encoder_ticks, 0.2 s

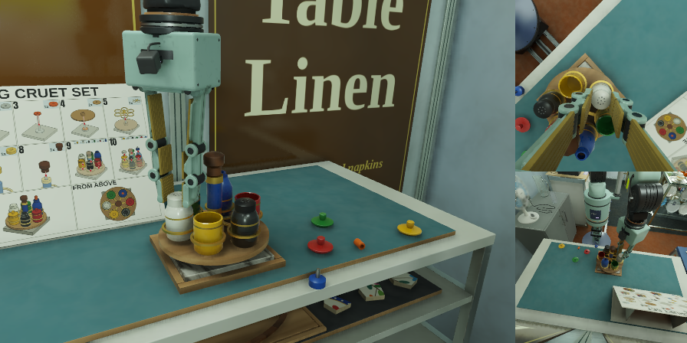R joints -20 38 99 0 44 70, 772 274 145, 0 0 -100, 77 64 0, 33. Torso joints 161. Camera 174 451 381, 83 -45 -32, -47 -88 3
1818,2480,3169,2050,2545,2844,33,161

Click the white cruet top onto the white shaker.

1817,2483,3170,2050,2541,2846,28,161
